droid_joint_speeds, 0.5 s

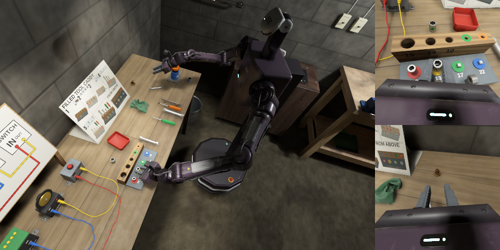R joints 11 37 -13 103 -24 -45 -126, 642 -277 141, 83 3 -56, 3 -100 -1, 30. L joints 47 62 -71 62 -17 22 -117, 650 431 43, 72 -38 -58, -47 -88 0, 19. Torso joints 795. Base. Camera 513 903 1100, -9 -60 -79, -99 -1 13

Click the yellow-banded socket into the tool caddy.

[0.01, 0.00, 0.00, -0.01, 0.00, 0.00, 0.00, 0.73, -0.01, -0.05, -0.01, -0.07, 0.02, 0.02, -0.02, 1.00, 0.000, 0.000, 0.000, 0.000]
